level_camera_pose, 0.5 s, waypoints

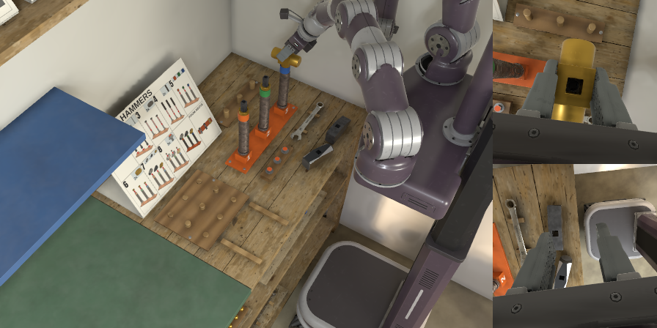R 400 1196 1292, 8 99 14, 89 -1 -46, 46. L 132 1177 1378, -44 86 27, 52 0 86, 38. Base. Camera 1452, 1 79 62, 100 -1 0
R600799573508599514589499454046 L533794594456586527552500586038 B500500500

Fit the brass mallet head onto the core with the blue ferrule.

L533794594456586527552500586054
